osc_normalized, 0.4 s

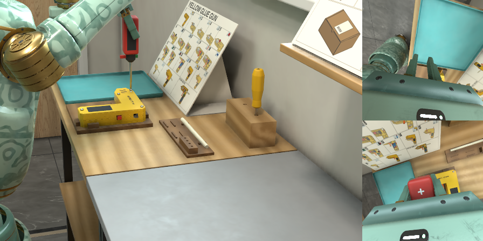R 542 47 231, 37 -15 -92, -38 -93 -1, 42. L 443 259 160, 0 0 -100, 94 -33 0, 25. Base. Camera -347 -1388 616, 56 75 -36, 81 -59 2

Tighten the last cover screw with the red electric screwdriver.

[-0.002, -0.001, -0.036, 0.000, 0.000, 0.000, 0.42, 0.000, 0.000, 0.000, 0.000, 0.000, 0.000, 0.55, 0.000, 0.000, 0.000]
